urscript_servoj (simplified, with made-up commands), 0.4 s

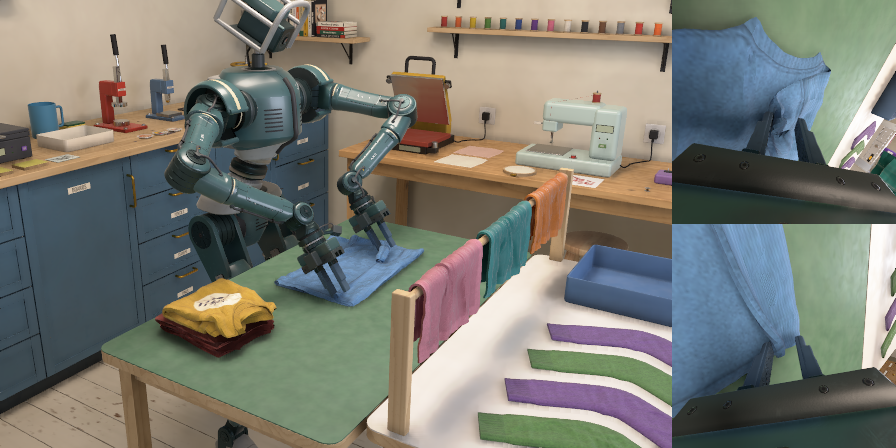R joints 67 59 -104 110 -155 50 -9, 484 -267 812, 58 1 -81, 81 0 58, 32. L joints 85 14 -128 110 34 -71 33, 435 56 814, 58 3 -81, 81 3 58, 32. Torso joints 421. Base. Camera 1333 -1582 1534, -52 79 -33, 84 55 0
right: servoj([1.1705, 1.0304, -1.8197, 1.9211, -2.7016, 0.8755, -0.1599])
right: rq_move(181)
left: servoj([1.4899, 0.2458, -2.2369, 1.9123, 0.5861, -1.2420, 0.5748])
left: rq_move(180)
set_torso([0.421])
set_base([0.000, 0.000, 0.0000])

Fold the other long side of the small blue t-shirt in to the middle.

right: servoj([1.2019, 1.0662, -1.8271, 1.9901, -2.5991, 0.9273, -0.2172])
left: servoj([1.5048, 0.2604, -2.2077, 1.9736, 0.6645, -1.2612, 0.5605])
